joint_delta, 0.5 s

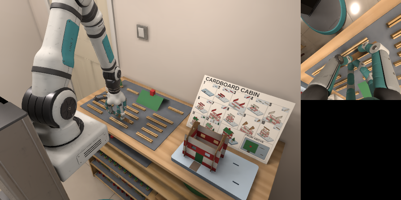R joints -17 32 130 -1 18 22, 431 112 883, 1 0 -100, 100 -8 1, 2, tips 0 -6 145, 41 -13 147, 6 8 146, -6 8 146, -41 -13 147. Torso joints 760. Base. Camera -161 -499 1577, 67 45 -59, 55 -84 -1

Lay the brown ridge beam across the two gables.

R633393533503575366498t500511493i500500500m494493494r507491494l500500500 B500500500
